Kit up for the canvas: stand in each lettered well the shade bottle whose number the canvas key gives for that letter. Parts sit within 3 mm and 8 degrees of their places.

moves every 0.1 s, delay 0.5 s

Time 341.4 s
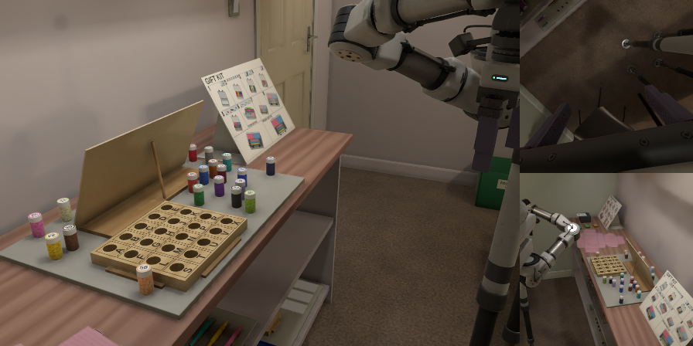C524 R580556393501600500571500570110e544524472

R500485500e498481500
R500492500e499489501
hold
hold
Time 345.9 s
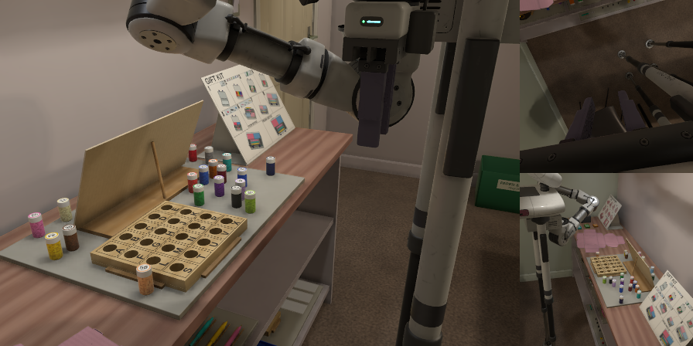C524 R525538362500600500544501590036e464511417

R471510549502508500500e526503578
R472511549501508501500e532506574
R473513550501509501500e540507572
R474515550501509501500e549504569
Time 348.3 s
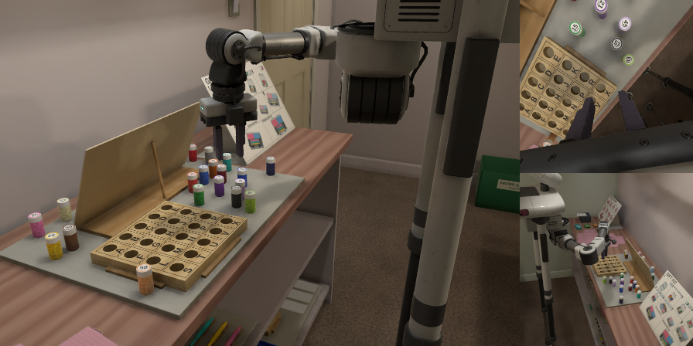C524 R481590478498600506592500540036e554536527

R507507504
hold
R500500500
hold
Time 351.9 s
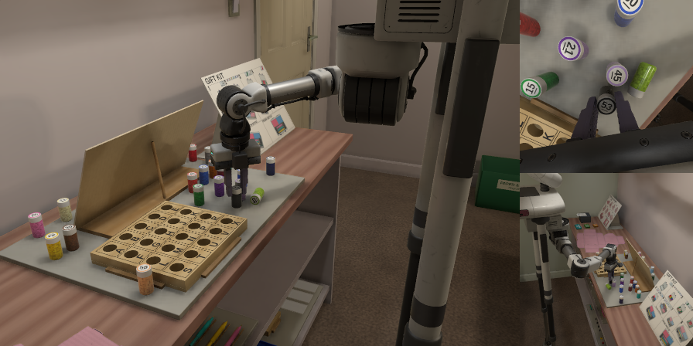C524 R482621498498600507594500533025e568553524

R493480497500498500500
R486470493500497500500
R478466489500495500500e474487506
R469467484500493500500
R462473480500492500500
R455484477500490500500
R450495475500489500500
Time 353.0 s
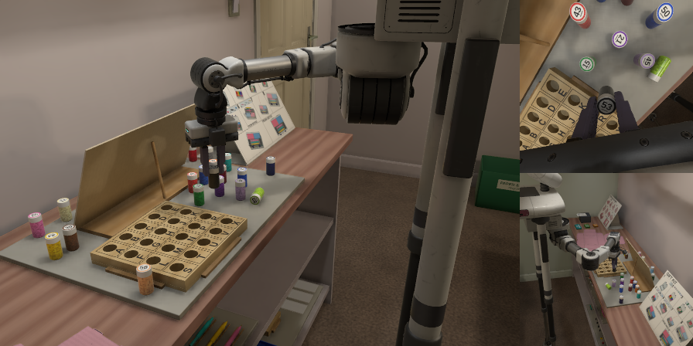C524 R467603490497600507590500544025e552545527

R473518486500494501500
R483513492500496501500
R493507497
hold
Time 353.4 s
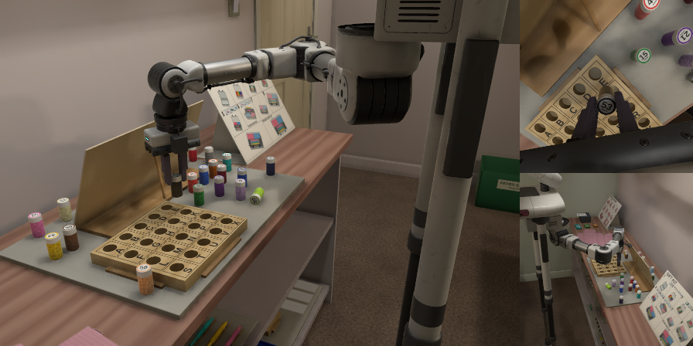C524 R446605480496600506582500558025e527545526

hold
hold
R500500500
R500502499
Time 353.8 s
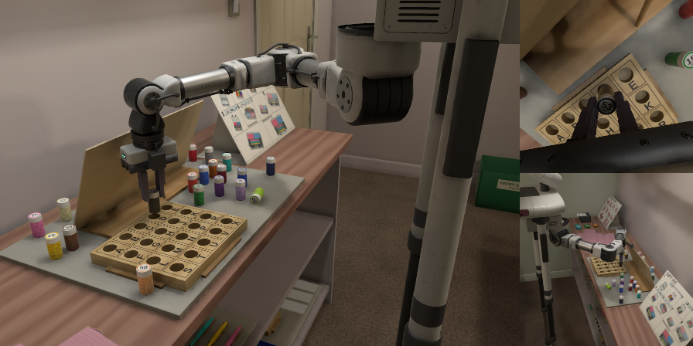C524 R437611475495600506577500564025e514548522

R500504498
R500506498e499508499
R500506499e499507499
R500506499
R500506500
R500506500
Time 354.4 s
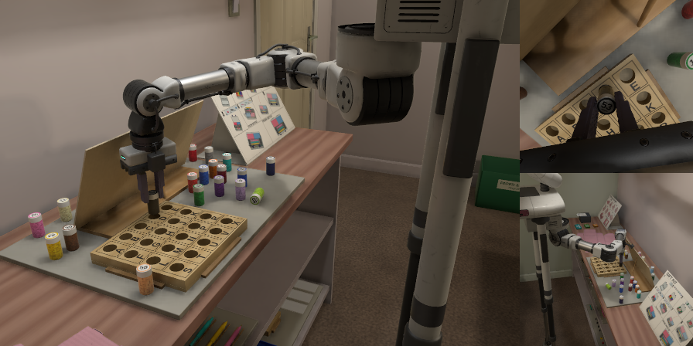C524 R436612474495600506577500564025e514549522

R500506500
R500506500
R500506500
R500504500
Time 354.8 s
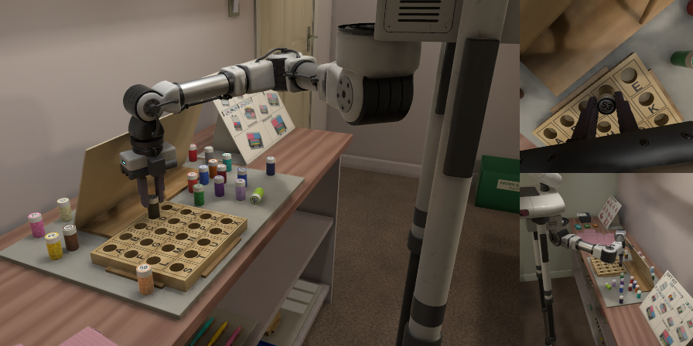C524 R436615474495600506577500564025e514551521

R500503500500500500511
hold
hold
hold
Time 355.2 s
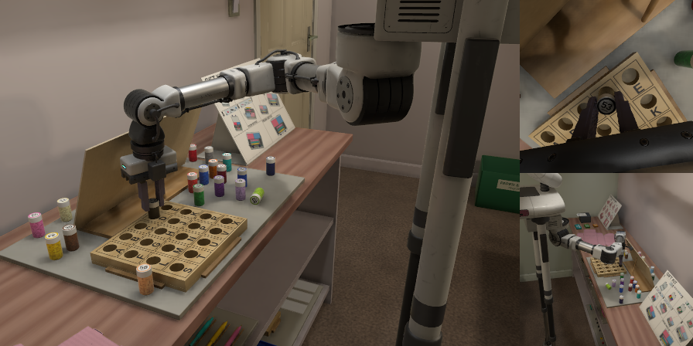C524 R436617474495600506577500564025e514552521

hold
hold
R500491500
R501481500
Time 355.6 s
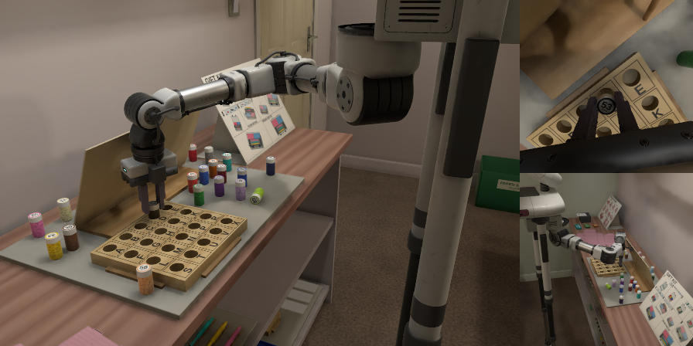C524 R436618474495600506577500564032e514553521

R503470502501501501500
R508466504502504501500
R519472510505510504500
R531484516508515506497
R540494521511519507500e535491509
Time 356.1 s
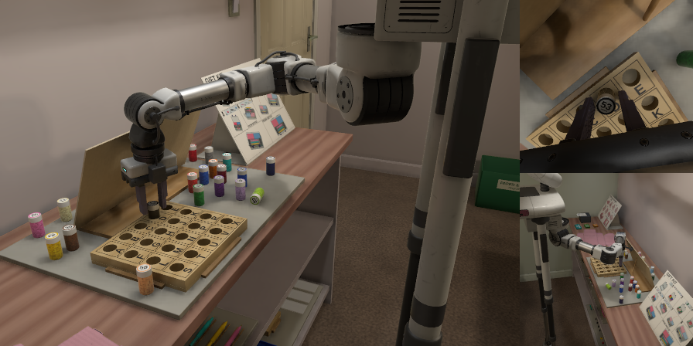C524 R436618474495600506577500564036e514552521

R544498523513521506500e536492509
R545500523513521505500
R545499523514521504500
R545500523514521503500
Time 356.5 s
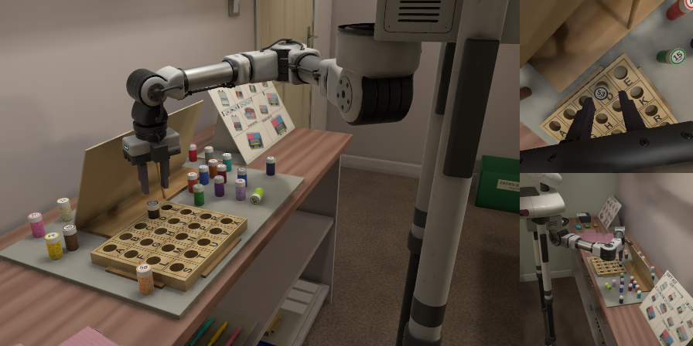C524 R438606475494599508579500561036e517545523

R545499523515521503500e517472499
R545499523515522501500e509459496
R546498523515522500500e505458494
R545499523514521499500e503469493
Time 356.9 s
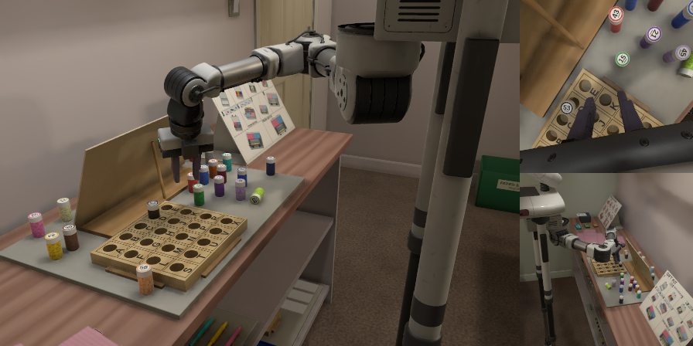C524 R457604485489595528594500534033e532541526

R543502521513520498500e499474493
R533513516510515498500e494489497
R521522511507510498500
R511526505504505499500
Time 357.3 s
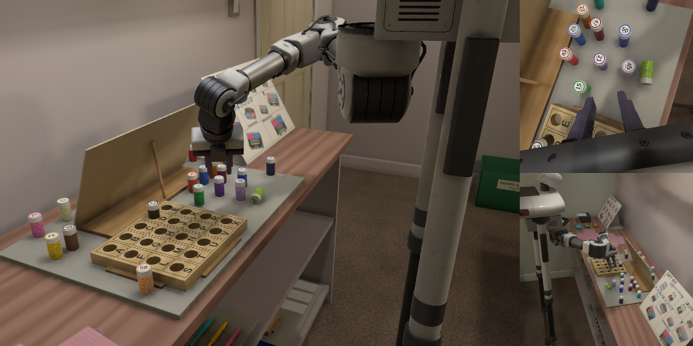C524 R475604494497587549600500505033e539530526

R503522501
R500513499
hold
R500500500
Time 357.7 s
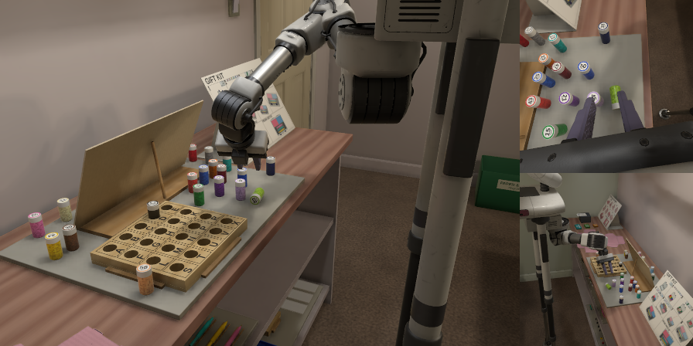C524 R492605502514577563598500479033e540520524

hold
R500501500
R500508500
R500515500499501500500
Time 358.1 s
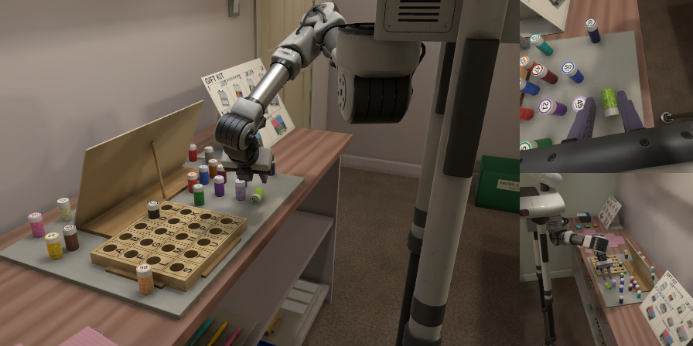C524 R495614504517574565597500474033e536526525

R500520500
R500521500
R500520499
R500517500
R500512500
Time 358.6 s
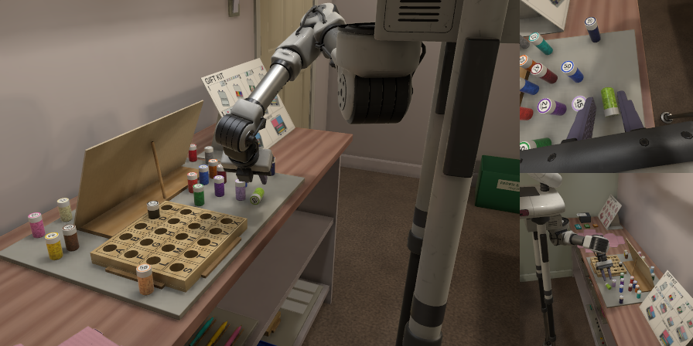C524 R495615504517574565597500474033e535527525

R500508500
hold
hold
hold
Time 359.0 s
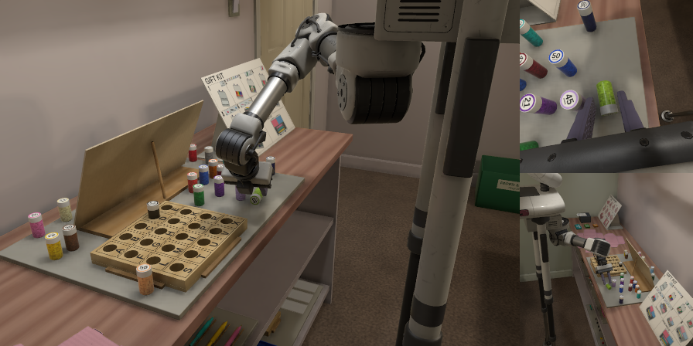C524 R495623504518575564596500473033e533532526

R500500500500500500487
hold
hold
hold
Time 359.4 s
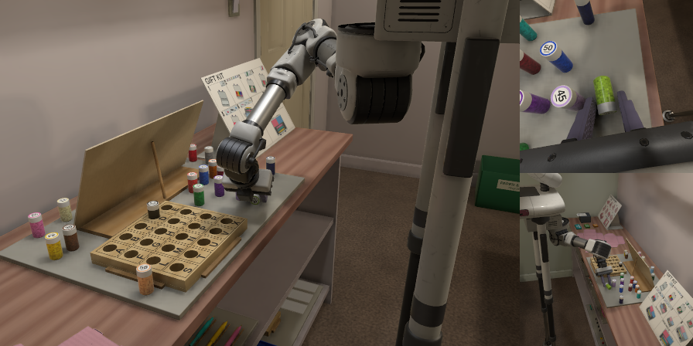C524 R495627504518575564596500473033e532535526

hold
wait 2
R500500500500500500492
hold
hold
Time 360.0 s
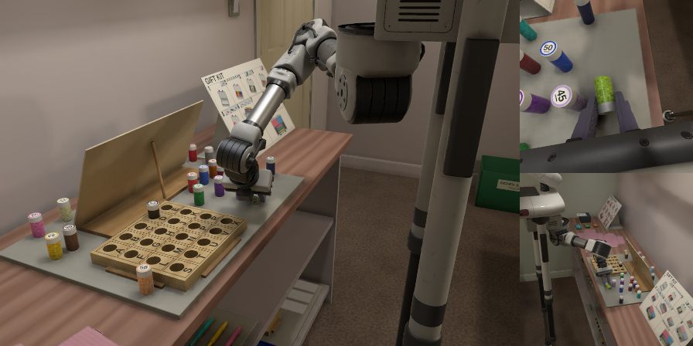C524 R495627504518575564596500473026e532535526

R500490500e505496500
R500479500
R500464500
R499456499499501500500
R493461494496503501500
R486474489492505503500
R479488485487507504500e506505501
R475496482484509505500
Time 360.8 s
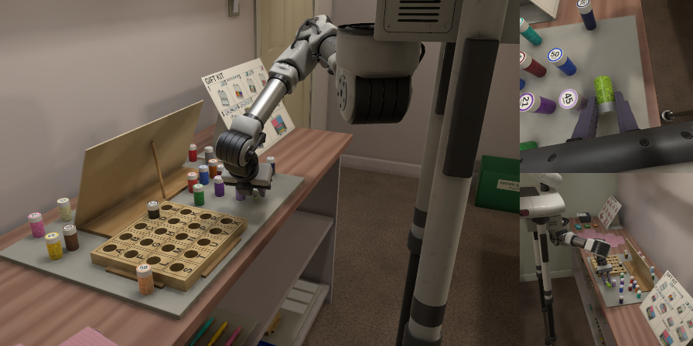C524 R494623504518575564596500473025e533533526

R473500479483510507500
R472500478484510508500
R472500479484509508500
R472499479484509508500
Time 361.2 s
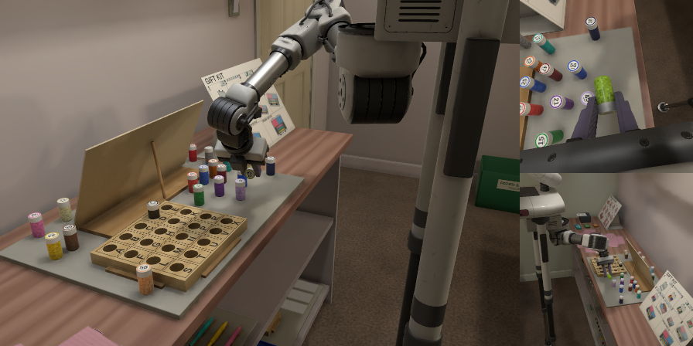C524 R491608500518580557595500469025e538522524

R473499479484510509500
R473499478484510510500
R472500479485510510500
R472499479485510511500
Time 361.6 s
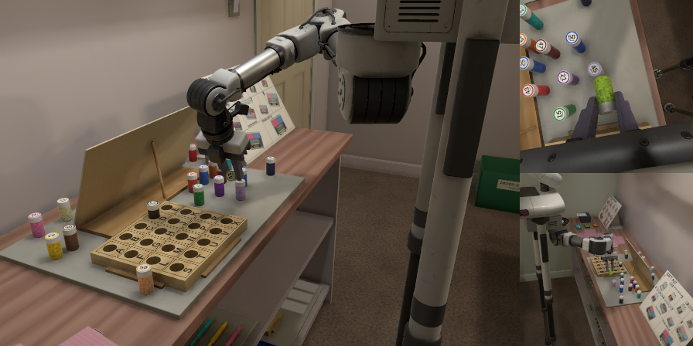C524 R480607492517592535590500456025e539528526

R472499479486509511500e502526502
R472499479486509512500
R472499479487510512500
R472499479487510513500
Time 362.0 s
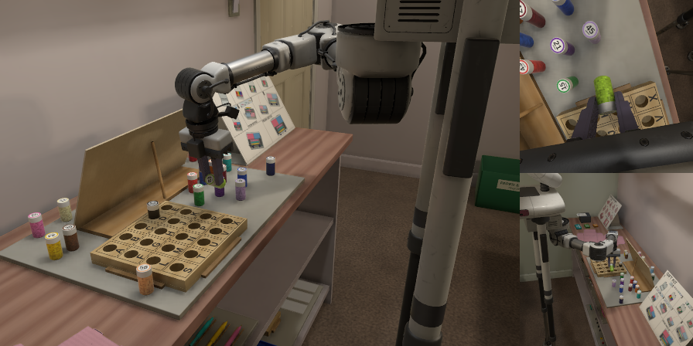C524 R469606483508599511583500444025e539536527

R472498479487510513500
R472498479487509514500
R471498479488509514500
R472498479489510515500
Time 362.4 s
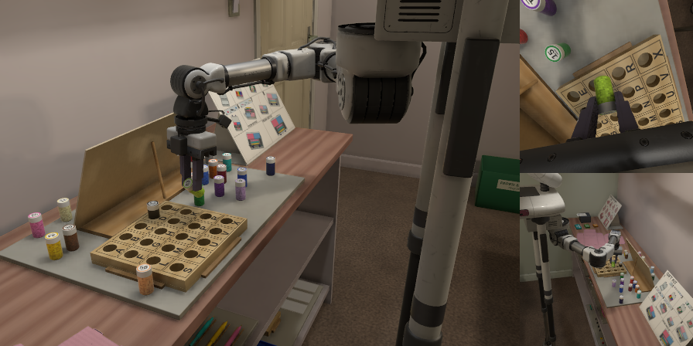C524 R457606475492599491575500434025e539546527

R472498479489510515500
R472498479490510515500
R472497479490510516500
R473499480491509516500
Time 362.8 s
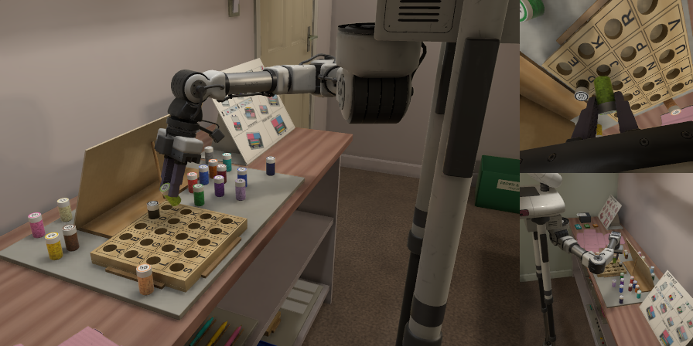C524 R446605466472593476565500424025e539556527

R477507483493508513500
R482515487495506510500
R490520493497503506500
R497520498
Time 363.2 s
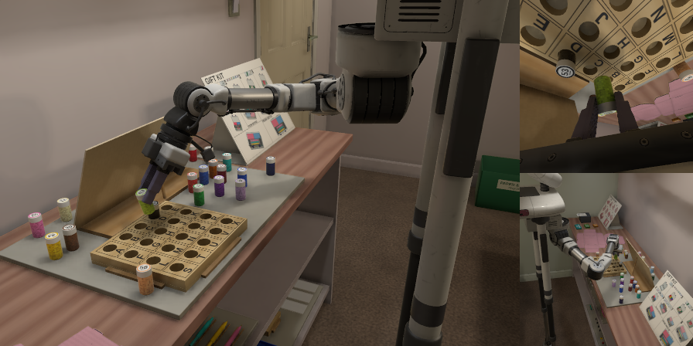C524 R434604458451581469553500415025e539567524

R500513500
hold
R500501500
hold
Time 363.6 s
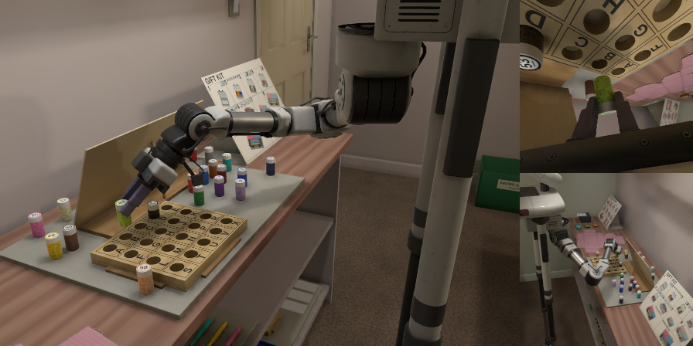C524 R425608452434568467545500411025e539581520

hold
hold
R500501501
R501503502
R501505502
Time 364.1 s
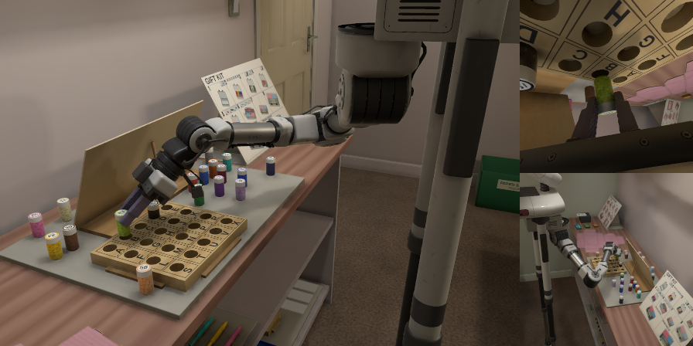C524 R425613451434567467544500410025e540585518

R500505501
R500505500
R500506500
R500506500
R500506500
R500506500
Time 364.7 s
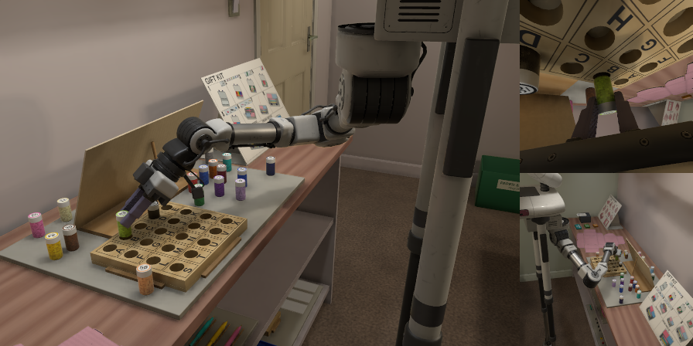C524 R425613452434567467545500410025e541585518

R500506500
R500505500
hold
R500501500500500500511
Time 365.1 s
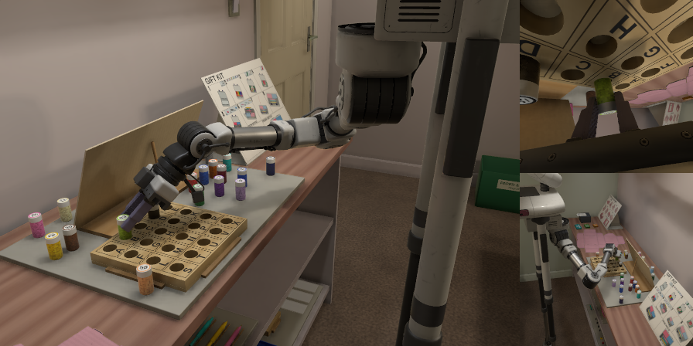C524 R425616452434567467545500410025e542586517

hold
hold
hold
hold
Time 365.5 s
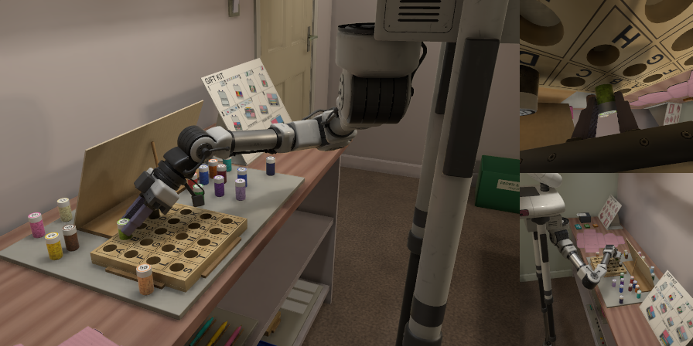C524 R425618452434567467545500410025e542588516

hold
hold
hold
hold
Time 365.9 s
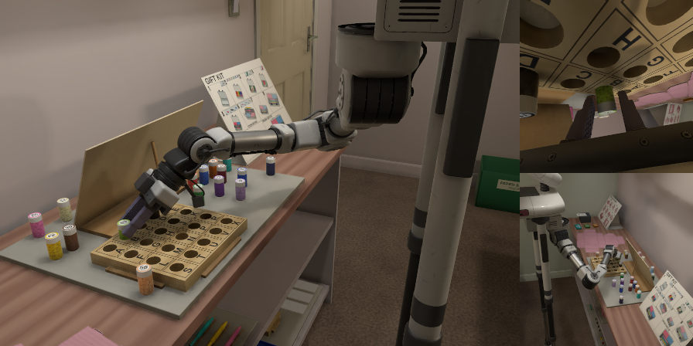C524 R425619452434567467544500410035e542588516

R500490500
R502480502
R509476509502496497500
R519480518503492493500e508467515
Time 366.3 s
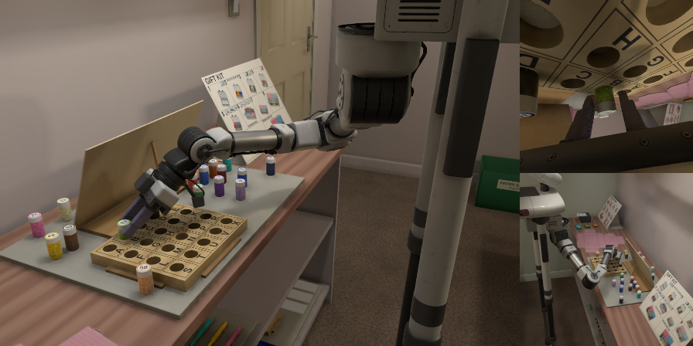C524 R425619452434567467545500410036e542588516

R529486528506487490500e516458517
R537492535508483487500e520457515
R542497540510481486500e521458512
R545501542511480486500e521464508
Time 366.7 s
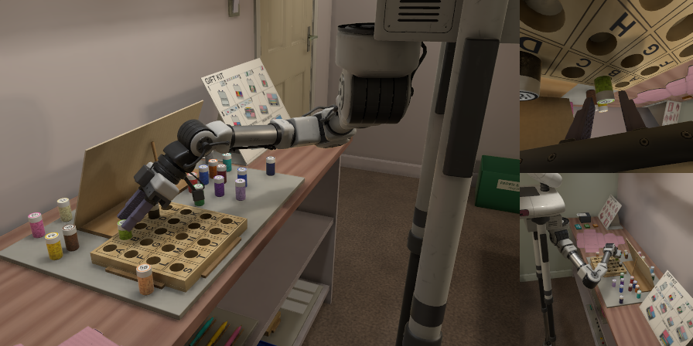C524 R425615452434567467545500410036e542586517

R546503543513479487500e520468505
R546504543514479487500e517471503
R545506543515479488500e517472502
R545508543516479489500
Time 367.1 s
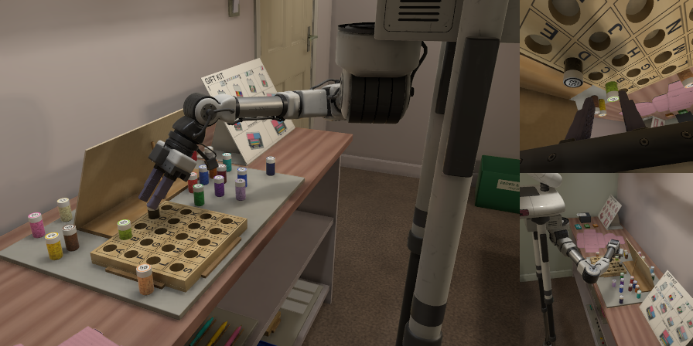C524 R436609462449578463558501419036e547571524

R545508544516479490500
R545507543516480492500
R542507540516482493500
R536506535515484495500
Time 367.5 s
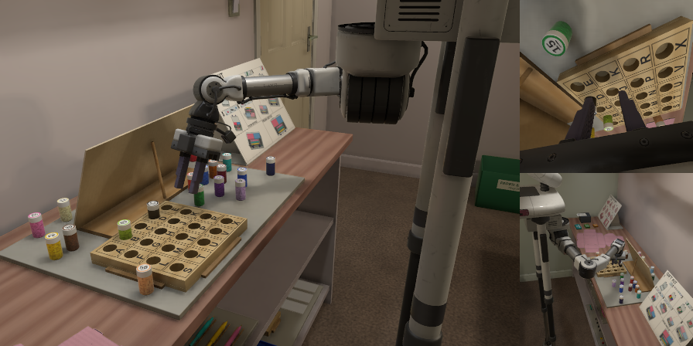C524 R454609479474591467579501439036e556557526

R526505526511488497500
R517503517507492498500
R508502508
hold
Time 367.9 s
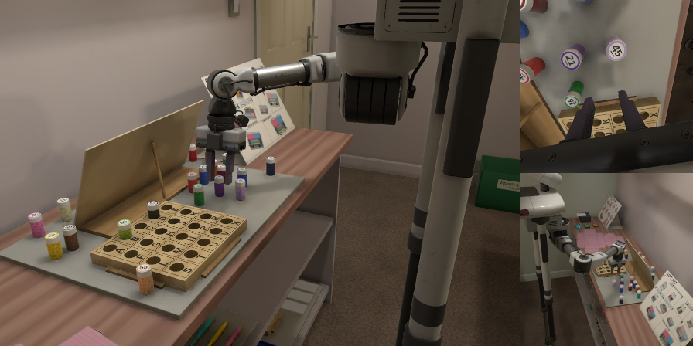C524 R474612498494599486594501467036e564547526

hold
hold
hold
hold
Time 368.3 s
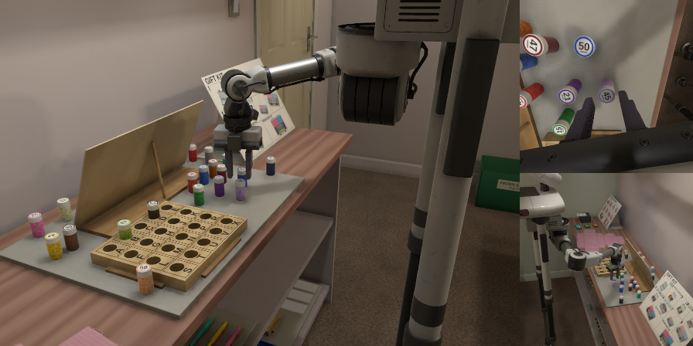C524 R484614508499600499598501481036e572541524

hold
R499500500
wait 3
R500505499
R500511499500499500500
R500514500
